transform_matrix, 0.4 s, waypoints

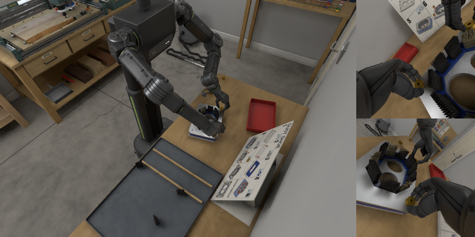R 547 -106 909, 0 0 -100, 3 100 0, 21, tips 13 22 104, 20 58 105, 5 55 106, -9 36 47, -18 35 43. L 484 76 908, 0 2 -100, -99 -12 -1, 22, tips 12 -22 104, 20 -55 105, 5 -57 105, -8 -36 47, -18 -35 43. Base. Camera 823 -736 1873, -41 48 -78, 80 59 -5
right matrix: -0.999 0.032 0.002 0.547 0.032 0.999 0.002 -0.106 -0.001 0.002 -1.000 0.909; gripper: 0.021; thumb: 0.013 0.022 0.104; index: 0.020 0.058 0.105; middle: 0.005 0.055 0.106; ring: -0.009 0.036 0.047; little: -0.018 0.035 0.043
left matrix: 0.124 -0.992 0.005 0.484 -0.992 -0.123 0.017 0.076 -0.017 -0.007 -1.000 0.908; gripper: 0.022; thumb: 0.012 -0.022 0.104; index: 0.020 -0.055 0.105; middle: 0.005 -0.057 0.105; ring: -0.008 -0.036 0.047; little: -0.018 -0.035 0.043
base: 0.000 0.000 0.000

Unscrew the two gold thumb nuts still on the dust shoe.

right matrix: -0.717 0.697 0.000 0.544 0.697 0.717 -0.001 -0.104 -0.001 -0.001 -1.000 0.924; gripper: 0.031; thumb: 0.013 0.017 0.104; index: 0.020 0.061 0.105; middle: 0.005 0.062 0.105; ring: -0.009 0.034 0.054; little: -0.017 0.033 0.048
left matrix: -0.582 -0.813 0.004 0.483 -0.813 0.582 0.018 0.078 -0.017 0.007 -1.000 0.923; gripper: 0.028; thumb: 0.012 -0.018 0.104; index: 0.020 -0.059 0.105; middle: 0.005 -0.060 0.105; ring: -0.008 -0.035 0.050; little: -0.018 -0.034 0.045
